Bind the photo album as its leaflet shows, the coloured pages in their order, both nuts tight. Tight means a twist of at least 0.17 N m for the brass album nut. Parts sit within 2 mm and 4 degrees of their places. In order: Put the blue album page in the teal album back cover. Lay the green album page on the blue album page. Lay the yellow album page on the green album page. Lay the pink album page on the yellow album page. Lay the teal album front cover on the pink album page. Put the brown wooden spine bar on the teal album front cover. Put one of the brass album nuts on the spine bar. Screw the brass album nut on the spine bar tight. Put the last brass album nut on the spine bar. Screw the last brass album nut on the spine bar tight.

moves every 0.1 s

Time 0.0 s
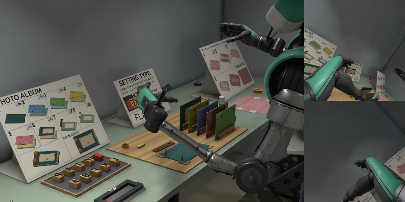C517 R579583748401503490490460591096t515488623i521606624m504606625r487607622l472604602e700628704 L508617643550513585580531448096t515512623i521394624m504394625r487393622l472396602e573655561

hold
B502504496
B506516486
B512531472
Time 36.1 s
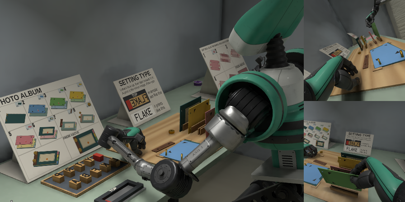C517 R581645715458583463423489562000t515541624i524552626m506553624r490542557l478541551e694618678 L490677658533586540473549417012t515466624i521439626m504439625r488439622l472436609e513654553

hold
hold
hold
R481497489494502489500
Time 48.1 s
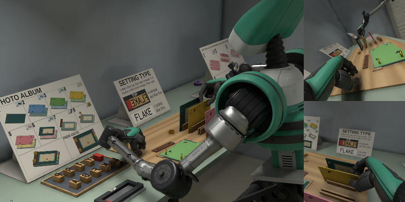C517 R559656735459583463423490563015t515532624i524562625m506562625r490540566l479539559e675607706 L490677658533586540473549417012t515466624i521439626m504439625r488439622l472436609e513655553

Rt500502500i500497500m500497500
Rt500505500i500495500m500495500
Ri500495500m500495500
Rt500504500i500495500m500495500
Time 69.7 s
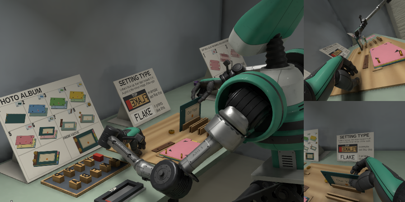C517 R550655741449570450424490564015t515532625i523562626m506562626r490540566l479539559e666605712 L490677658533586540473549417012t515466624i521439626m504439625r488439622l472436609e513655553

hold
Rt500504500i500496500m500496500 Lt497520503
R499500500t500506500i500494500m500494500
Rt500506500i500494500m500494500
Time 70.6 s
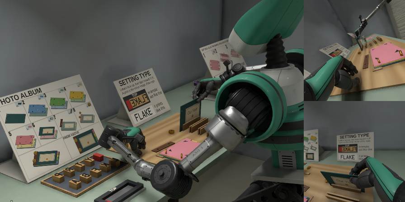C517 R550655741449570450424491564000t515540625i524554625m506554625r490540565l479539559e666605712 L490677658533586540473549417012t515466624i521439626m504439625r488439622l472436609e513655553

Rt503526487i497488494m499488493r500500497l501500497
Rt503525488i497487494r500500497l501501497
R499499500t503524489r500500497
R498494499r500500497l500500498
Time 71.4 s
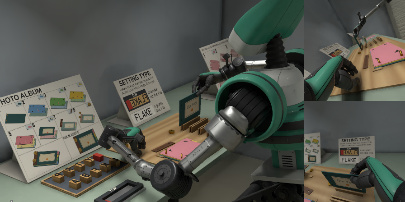C517 R549646739449570450424491565000t515541624i523554625m506554625r490540558l479540553e667605711 L490677658533586540473549417012t515466624i521439626m504439625r488439622l472436609e513655553

hold
Rr499501499l500501499
R499501500
R498501497498500498500
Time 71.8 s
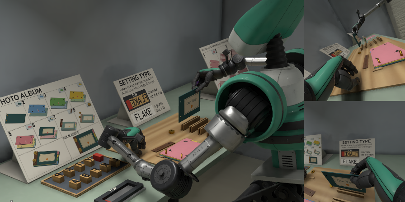C517 R548643739449570450424491564000t515541624i523554625m506554625r490541557l478541552e667605711 L490677658533586540473549417012t515466624i521439626m504439625r488439622l472436609e513655553

R493501485492501489500r500501499 Lt496520502
R487502473486502479500
R482504465483503472500
R481506462482504471500 Lt497520502
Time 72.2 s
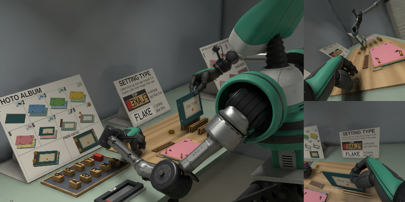C517 R545644729465572440427519566000t515541624i523554625m506554625r490542556l478541551e661601715 L490677658533586540473549417012t515466624i521439626m504439625r488439622l472436609e513655553

R480507459482504471500
R479510456482503471500e449479515
R478513452482503471500e444479511
R478516451482503470500e440482507
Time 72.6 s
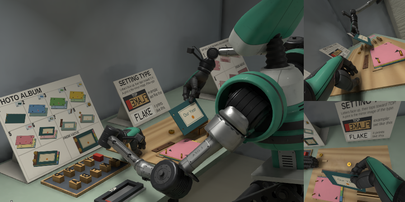C517 R538648710489564424447561559000t515541624i523554625m506553625r490542556l478541551e641594720 L490677658533586540473549417012t515466624i521439626m504439625r488439622l472436609e513655553

R479517451482504471500e439490503
R481517454482504471500e439497499
R483515458482503472500e442502495
R486514463482503473500e447507492
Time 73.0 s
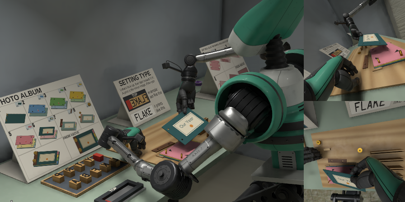C517 R532654691508543410482589542000t515541624i523554625m506553625r490542556l478541551e617591720 L490677657533586540473549417012t515466624i521439626m504439625r488439622l472436609e513655553

R489514469484503476500e454510490 Lt497520503
R492515475487503480500e464515491
R495515482491502485500e475518493
R496514488493501490500e485521496
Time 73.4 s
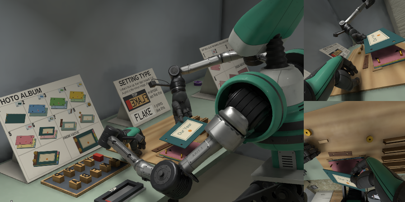C517 R529659679514523404511596525000t515541624i523554625m506553625r490542556l478541551e602597717 L490677657533586540473549417012t515466624i521439626m504439625r488439622l472436609e513655553

R497510494496501495500
R499509498
R499504500
hold
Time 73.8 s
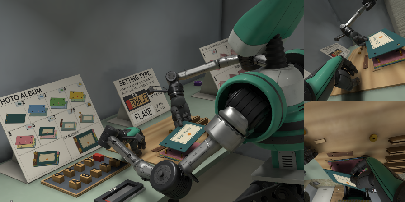C517 R528662678514519403515597521000t515541624i523553625m506553624r490542556l478541551e600601716 L490677658533586540473549417012t515466624i521439626m504439625r488439622l472436609e513655553

hold
hold
R499503502500499500500
R499506502499498500500
R499508502499498501500
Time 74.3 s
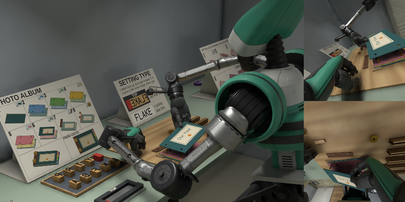C517 R528663678515519403515597521000t515541624i523553625m506553624r490542556l478541551e599601716 L490677658533586540473549417012t515466624i521439626m504439625r488439622l472436609e513655553

R498507502
R498507503499499501500
R498507502499498501500
R498505501
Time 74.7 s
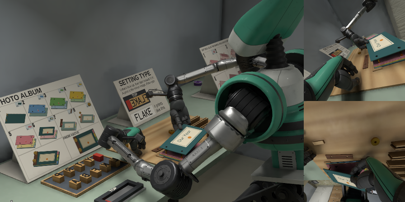C517 R528666679517518403513597520000t515541624i523553625m506553624r490542556l478541551e598604715 L490677658533586540473549417012t515466624i521439626m504439625r488439622l472436609e513655553

hold
hold
hold
R500501501
R500502500500501500500
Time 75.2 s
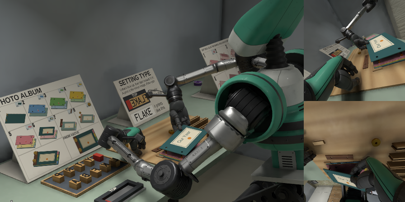C517 R528666679517518403512597520000t515541624i523553625m506553624r490542556l478541551e597604715 L490677658533586540473549417012t515466624i521439626m504439625r488439622l472436609e513655553

R499505500
R499507500
R499508501
R499507500
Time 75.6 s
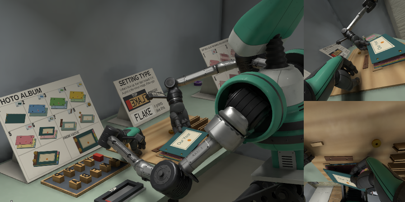C517 R528668679517518403512597520000t515541624i523553625m506553625r490542556l478541551e597605715 L490677658533586540473549417012t515466624i521439626m504439625r488439622l472436609e513655553

R499506500
R499505500 Lt496519502
hold
hold
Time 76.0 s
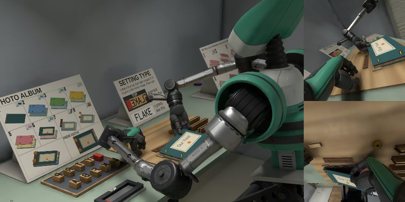C517 R528670679517518403512597520000t515541624i523553625m506553625r490542556l478541551e597606715 L490677657533586540473549417012t515466624i521439626m504439625r488439622l472436609e513655553

hold
Rt501513495i499493497m500494497
R499501501501500500500t499500500i500499500m500499500
R499501501502500500500t500499500i500501500m500501500
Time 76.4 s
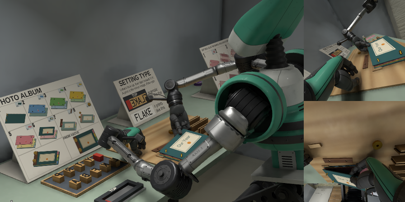C517 R528671679517519403512597521000t515539624i523554625m506554625r490542556l478541551e597606715 L490677657533586540473549417012t515466624i521439626m504439625r488439622l472436609e513655553

R499501500504500500500t500499500i500502500m500502500
R499501500507499500500t500499500i500503500m500502500
R499501500511498501500t500498500i500503500m500503500
R499500499516497502500t500491500i500508500m500509500r500500503l500499502e499479499
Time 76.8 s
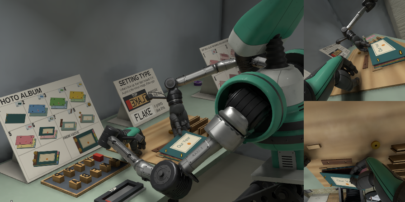C517 R528671679518530406510594532005t514537624i523557625m506558625r490542556l478541551e597603715 L490677657533586540473549417012t515466624i521439626m504439625r488439622l472436609e513655553

R499500499519497503500t500486500i500513500m500513499r500499504l500498505
R498499500520497503500t500486500i500513500m500517500r500497505l500499504
R498501502519497502500m500517500r500499505 Lt497519503
R496502504515498501500m500517501r500500504l501500502
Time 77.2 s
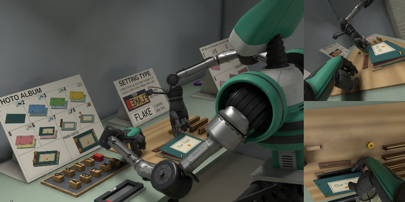C517 R527672680520555419505582557033t514523624i523571625m506571623r490540563l478540556e597594714 L490677657533586540473549417012t515466624i521439626m504439625r488439622l472436609e513655553

R495503506512498501500m500515502r500501503
R493502506510496503500m500509502r500500502l500500502
R492500504511493505500r500500502l500500502 Lt497520503
R490495499513488509500m500500501
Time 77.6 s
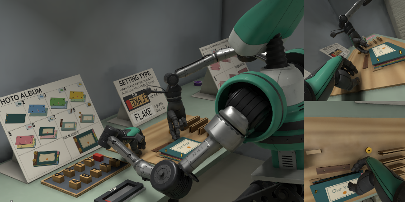C517 R525672682522568430496572569039t514522624i523571625m506581625r490540565l478540558e595590712 L490677657533586540473549417012t515466624i521439626m504439625r488439622l472436609e513655553

R489491494516483512500t501500500m500497501
R486491490519479515500m500492500l501499501e496475491
R484494488520478516500m500493500
R481497486521477516500
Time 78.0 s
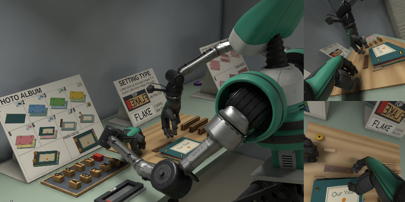C517 R520670680523585453465552578036t515522624i523572625m506574626r490541566l479539560e593582709 L490677657533586540473549417012t515466624i521439626m504439625r488439622l472436609e513654553

R480501486521477516500m500498500
R480503486520477516500
R483505487519479515500e490499493
R487508490515483513500e491506496
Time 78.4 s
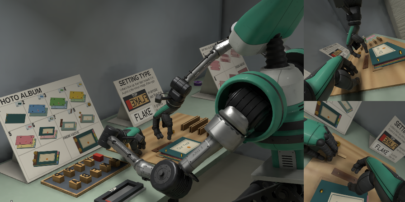C517 R512671675510599489430515570035t515522624i523572625m506572625r490541566l479539560e588578704 L490677657533586540473549417012t515466624i521439626m504439625r488439622l472436609e513654553

R491511493511488510500
R495508497506493505500
R497503499
R499501501 Lt496520502
hold
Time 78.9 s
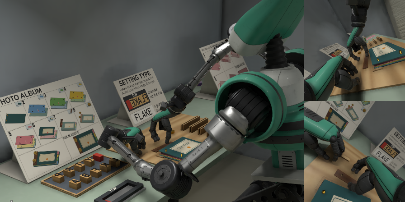C517 R510674673504600497424505564035t515522624i523572625m506572625r490541566l479539560e586580703 L490677657533586540473549417012t515466624i521439626m504439625r488439622l472436609e513655553

Lt496521502
hold
hold
R499501501
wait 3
R500497498500486499500m500499500e511504509
R501494495500473498500
